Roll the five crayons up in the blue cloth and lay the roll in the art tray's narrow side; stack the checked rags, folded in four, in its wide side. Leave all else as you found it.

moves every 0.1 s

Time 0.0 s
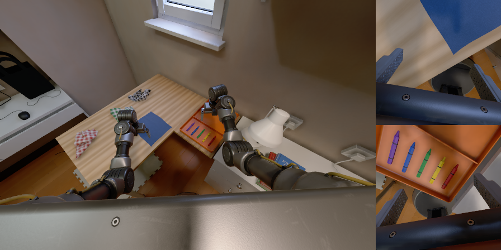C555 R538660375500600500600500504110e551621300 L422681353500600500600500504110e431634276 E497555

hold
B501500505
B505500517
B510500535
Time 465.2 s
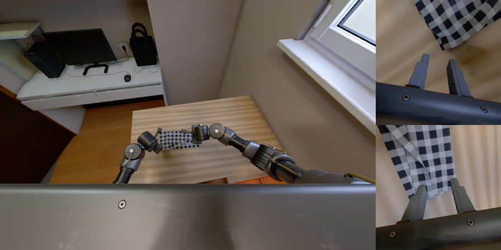C558 R509688349483590540497459591040e582626289 L450692330498597524576517437030e425641245 E500558

R494501503495514506500
R494501503495514506500
R494502502495513507500
R494501503495513506500
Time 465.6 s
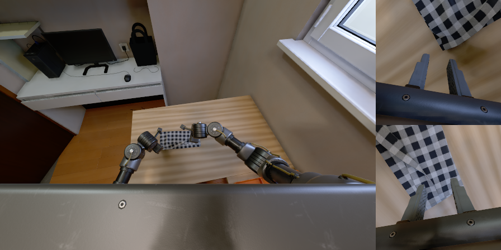C558 R506689350483591537518466592040e576629287 L450692330498597524576517437030e425641245 E500558

R495501503496513505500
R495501502496514504500
R494502502496514504500
R494502503496514503500
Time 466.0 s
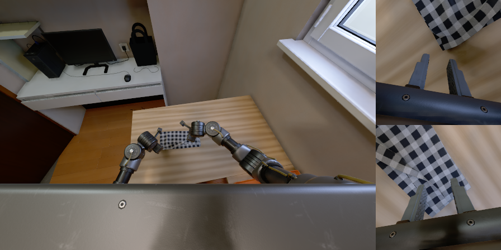C558 R504689351484592535535472590040e571630285 L450692330498597524576517437030e425641245 E500558

R494502503496515503500
R494502503497515504500
R494502503497515504500
R495502503496515504500
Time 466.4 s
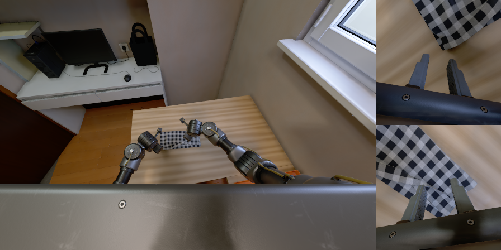C558 R502690352486594533557480580040e565631284 L450692330498597524576517437030e425641245 E500558

R494502503496515504500
R494503502496515504500
R493503502496515504500
R494503503496515504500
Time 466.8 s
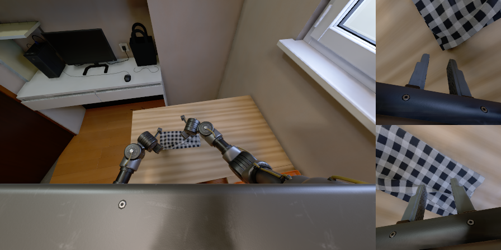C558 R499691354488595530573489567040e559631283 L450692330498597524576517437030e425641245 E500558

R494503502496515503500
R494503502496515503500
R493503502497514504500
R494504502497514504500
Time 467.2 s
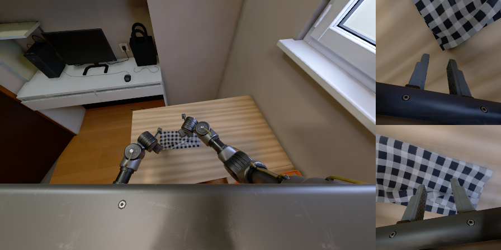C558 R497693354489596527585495553040e554631283 L450692330498597524576517437030e425641245 E500558

R494504502496514504500
R495504502496514503500e490496504
R494504502497513503500e493496505
R494505501497512503500e493497504
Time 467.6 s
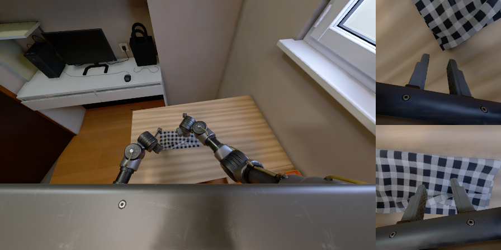C558 R494695355489596524594502533040e550629284 L450692330498597524576517437030e425641245 E500558

R495505501497512503500e491498501
R495505501497511503500e491498500
R495505500497511503500e491497500
R496505500497510503500
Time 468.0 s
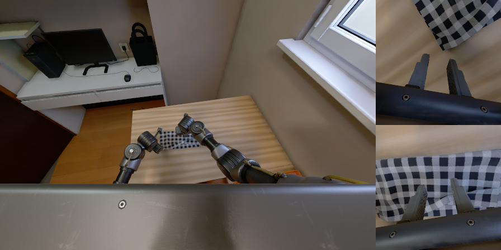C558 R492697356489597522598508518040e546628285 L450692330498597524576517437030e425642245 E500558

R496505499498509503500
R496507499498507502500
R497510499498504500500e496495507
R497512499e497493511
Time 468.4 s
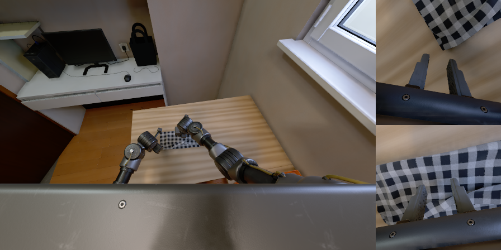C558 R491700355488597520599510509040e544627286 L450692330498597524576517437030e425641245 E500558

R498515499499500499500e497492512
R497515499498500499500e495491512
R498512499e495492511
R498508499e496494507
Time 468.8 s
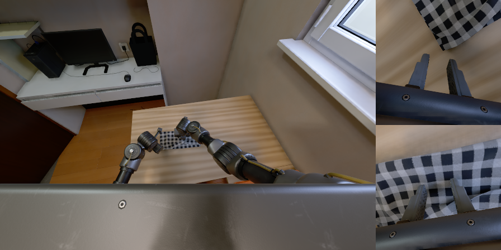C558 R490706355490598518599509509040e542624290 L450692330498597524576517437030e425642245 E500558

hold
hold
R501500500
hold
hold
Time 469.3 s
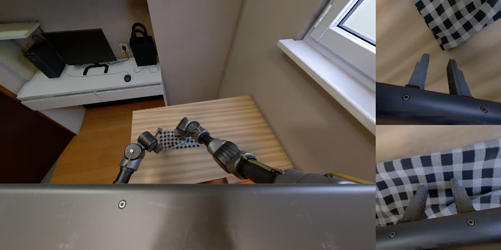C558 R490707355490598518599509509040e542623291 L450692330498597524576517437030e425641245 E500558

hold
R502500498499500500500
R503501497498500499500
R506501495498500499500
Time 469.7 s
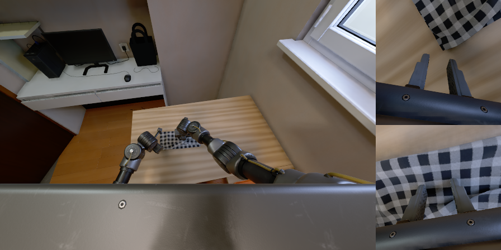C558 R490707354491598516599508509040e542623291 L450692330498597524576517437030e425641245 E500558

R508501494498500499500
R511502491498500499500
R512501491498500499500
R512501491498500499500
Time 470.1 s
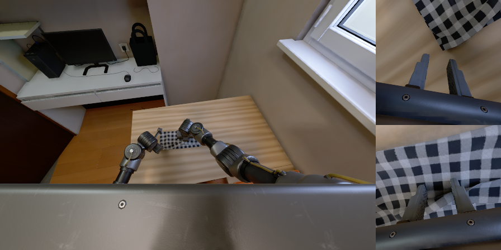C558 R495707351492599514599507508040e545626288 L450692330498597524576517437030e425641245 E500558

R512501491497500498500
R511501491497500498500
R511501492
R512500493498500499500
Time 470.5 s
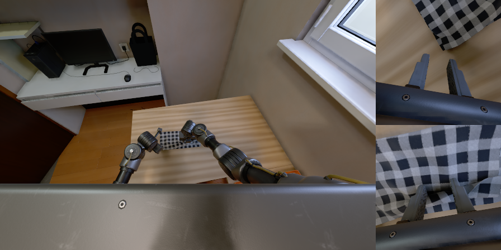C558 R499708348494599511600505508040e548628286 L450692330498597524576517437030e425641245 E500558

R513500492498500498500
R512500491497500498500
R512500491
R511500492498500499500
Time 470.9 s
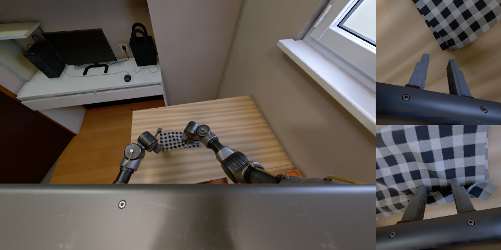C558 R504708344496600508600504508040e551630283 L450692330498597524576517437030e425641245 E500558

R511501491498500499500
R509500490498500499500
R508499489
R508500487
